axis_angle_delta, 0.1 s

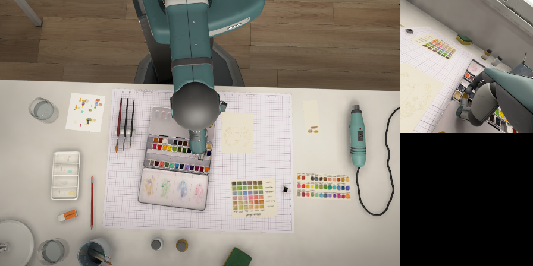R 394 -48 764, 8 16 -98, 90 -44 0, 6, tips 18 31 107, 18 60 109, 6 44 65. Camera 573 -121 2021, -18 6 -98, 29 96 0

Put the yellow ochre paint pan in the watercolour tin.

position: 0.0 0.0 -0.1; gripper: 0.0; thumb: 0.0 0.1 -0.2; index: 0.1 -0.5 -0.2; middle: 0.0 0.0 0.0
